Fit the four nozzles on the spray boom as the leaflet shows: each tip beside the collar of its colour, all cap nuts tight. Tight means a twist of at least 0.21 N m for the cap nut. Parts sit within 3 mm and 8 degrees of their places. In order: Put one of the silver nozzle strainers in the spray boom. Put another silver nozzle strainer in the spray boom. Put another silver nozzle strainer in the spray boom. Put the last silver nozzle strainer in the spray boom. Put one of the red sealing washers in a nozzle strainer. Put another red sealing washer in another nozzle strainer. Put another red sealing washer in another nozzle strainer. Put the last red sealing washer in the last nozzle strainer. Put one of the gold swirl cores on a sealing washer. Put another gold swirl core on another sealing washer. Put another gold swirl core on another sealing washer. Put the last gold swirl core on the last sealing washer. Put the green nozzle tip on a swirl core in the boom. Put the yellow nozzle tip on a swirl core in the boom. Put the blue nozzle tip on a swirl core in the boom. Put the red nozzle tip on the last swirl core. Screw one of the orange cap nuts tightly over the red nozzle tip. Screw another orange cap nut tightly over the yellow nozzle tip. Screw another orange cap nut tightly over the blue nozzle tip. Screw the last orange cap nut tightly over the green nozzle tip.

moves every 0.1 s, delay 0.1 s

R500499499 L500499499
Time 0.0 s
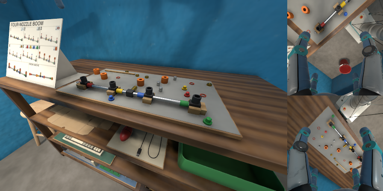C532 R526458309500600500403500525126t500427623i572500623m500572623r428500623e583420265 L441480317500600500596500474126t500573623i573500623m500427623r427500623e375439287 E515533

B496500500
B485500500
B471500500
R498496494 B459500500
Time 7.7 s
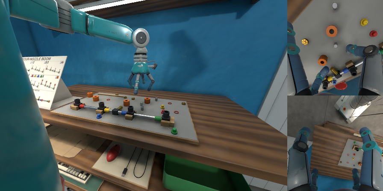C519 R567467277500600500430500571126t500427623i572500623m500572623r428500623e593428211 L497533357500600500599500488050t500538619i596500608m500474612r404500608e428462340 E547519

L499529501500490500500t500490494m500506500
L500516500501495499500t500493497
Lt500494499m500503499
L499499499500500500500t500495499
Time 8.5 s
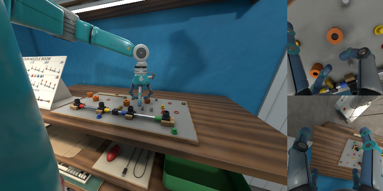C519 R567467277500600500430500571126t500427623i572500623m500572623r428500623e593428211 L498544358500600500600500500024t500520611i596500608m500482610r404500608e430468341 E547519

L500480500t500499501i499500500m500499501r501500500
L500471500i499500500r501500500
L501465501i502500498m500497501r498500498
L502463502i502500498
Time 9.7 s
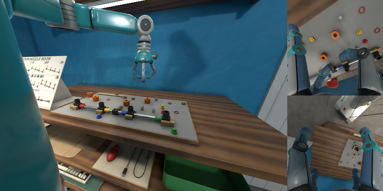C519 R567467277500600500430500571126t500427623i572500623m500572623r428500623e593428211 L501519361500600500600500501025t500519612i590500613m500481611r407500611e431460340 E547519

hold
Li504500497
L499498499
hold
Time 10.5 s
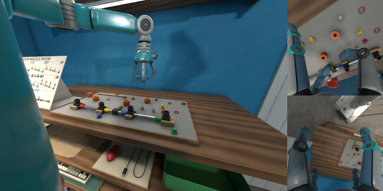C519 R567467277500600500430500571126t500427623i572500623m500572623r428500623e593428211 L501519361500600500600500501025t500519612i593500612m500481611r407500611e431460340 E547519

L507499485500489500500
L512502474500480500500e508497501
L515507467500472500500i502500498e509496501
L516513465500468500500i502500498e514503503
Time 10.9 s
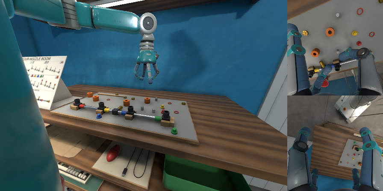C519 R567467277500600500430500571126t500427623i572500623m500572623r428500623e593428211 L505520354500600500598500522025t500519612i592500613m500481611r407500611e433460340 E547519

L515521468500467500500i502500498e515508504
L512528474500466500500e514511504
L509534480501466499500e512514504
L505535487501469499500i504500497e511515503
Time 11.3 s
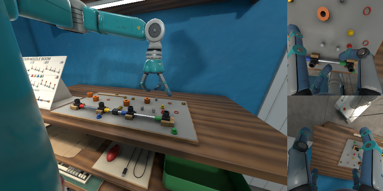C519 R567467277500600500430500571126t500427623i572500623m500572623r428500623e593428211 L511530341499600500575501566025t500519612i590500614m500481611r407500611e439462342 E547519

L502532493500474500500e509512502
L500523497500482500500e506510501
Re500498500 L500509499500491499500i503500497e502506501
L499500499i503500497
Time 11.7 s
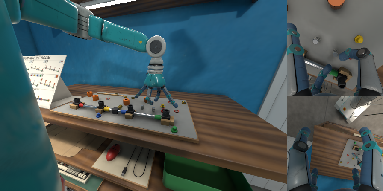C519 R567467285500600500431500572126t500427623i572500623m500572623r428500623e592429218 L513543348499600500551500586025t500519612i593500611m500481611r407500611e444468353 E547519

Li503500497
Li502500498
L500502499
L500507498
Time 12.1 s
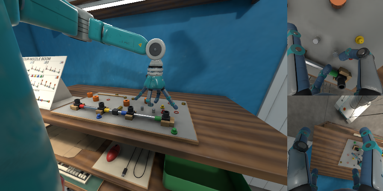C519 R567467277500600500430500571126t500427623i572500623m500572623r428500623e593428211 L512543339500600500549500587025t500519612i593500612m500481611r407500611e442468343 E547519

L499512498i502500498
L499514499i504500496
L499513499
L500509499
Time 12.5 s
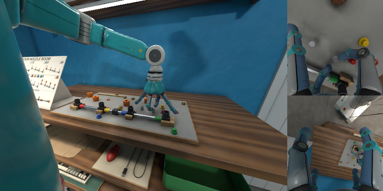C519 R567467277500600500430500571126t500427623i572500623m500572623r428500623e593428211 L512548338500600500549500587025t500519612i591500613m500481611r407500611e443471343 E547519

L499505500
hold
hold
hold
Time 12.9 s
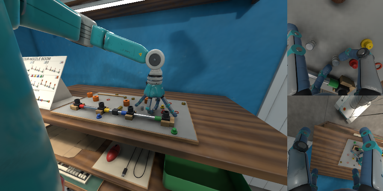C519 R567467277500600500430500571126t500427623i572500623m500572623r428500623e593428211 L512551338500600500549500587025t500519612i592500612m500481611r407500611e444472344 E547519

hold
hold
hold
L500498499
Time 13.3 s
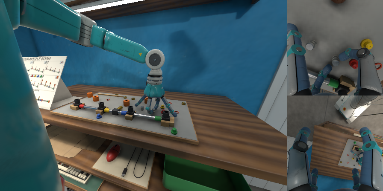C519 R567467277500600500430500571126t500427623i572500623m500572623r428500623e593428211 L512551338500600500549500587025t500519612i592500612m500481611r407500611e444472344 E547519

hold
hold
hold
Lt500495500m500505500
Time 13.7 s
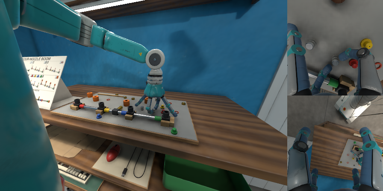C519 R567467277500600500430500571126t500427623i572500623m500572623r428500623e593428211 L513551338500600500549500587025t500519612i592500612m500481611r407500611e444472344 E547519

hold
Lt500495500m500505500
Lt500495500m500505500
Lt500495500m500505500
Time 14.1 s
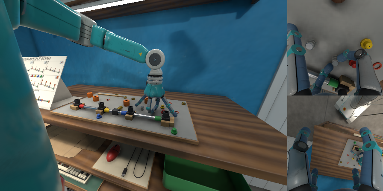C519 R567467277500600500430500571126t500427623i572500623m500572623r428500623e593428211 L513551338500600500549500587015t500514612i592500612m500486611r406500611e444472344 E547519

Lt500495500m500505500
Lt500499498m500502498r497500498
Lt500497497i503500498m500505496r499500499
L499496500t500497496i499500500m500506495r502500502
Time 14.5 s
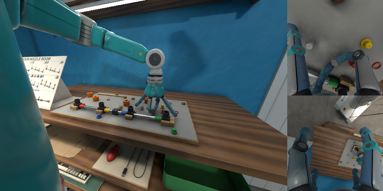C519 R567467277500600500430500571126t500427623i572500623m500572623r428500623e593428211 L513550338500600500549500587011t500512612i592500612m500488612r406500610e444472344 E547519

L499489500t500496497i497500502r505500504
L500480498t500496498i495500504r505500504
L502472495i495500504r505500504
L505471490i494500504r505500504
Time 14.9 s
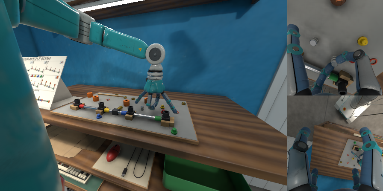C519 R567467277500600500430500571126t500427623i572500623m500572623r428500623e593428211 L513545338500600500549500587009t500511611i590500614m500488611r410500613e443470343 E547519

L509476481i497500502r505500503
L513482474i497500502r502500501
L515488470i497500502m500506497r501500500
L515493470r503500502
